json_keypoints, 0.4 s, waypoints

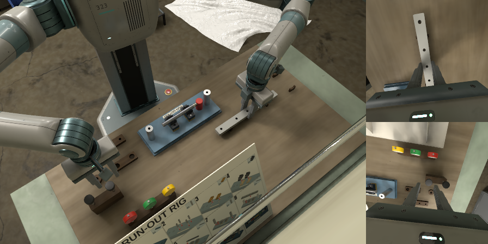R 593 -256 170, 0 1 -100, 16 -99 -1, 46. L 535 284 40, 0 0 -100, 99 15 0, 28. Base. Camera 959 -162 977, -46 20 -87, 45 89 -4
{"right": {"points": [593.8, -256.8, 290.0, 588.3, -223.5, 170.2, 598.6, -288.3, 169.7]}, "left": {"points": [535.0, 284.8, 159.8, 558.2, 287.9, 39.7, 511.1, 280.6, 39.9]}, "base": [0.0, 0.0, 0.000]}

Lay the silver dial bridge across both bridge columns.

{"right": {"points": [599.6, -264.0, 282.4, 594.8, -231.4, 162.5, 605.0, -296.2, 162.4]}, "left": {"points": [486.3, 158.7, 244.4, 505.0, 161.1, 124.4, 466.9, 155.2, 124.5]}}
